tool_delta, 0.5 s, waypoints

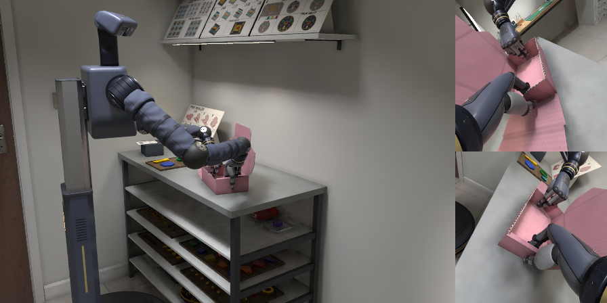R 13 568 1751, 1 100 0, -30 1 95, 7, tips 15 31 126, 24 52 126, 6 53 124, -10 44 56, -22 41 51. L -73 578 1960, 3 98 -17, -50 16 85, 0, tips 14 -41 124, 24 -54 126, 7 -54 126, -10 -44 56, -21 -41 50. Base. Camera 1457, 0 23 97, 100 0 0

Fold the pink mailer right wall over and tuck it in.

R501497498499500501512t500495500i500510500m500507500r500499501l500500501 L502496502499502498501t503486495i498509496m499507497r499500500l500500501 B500500500
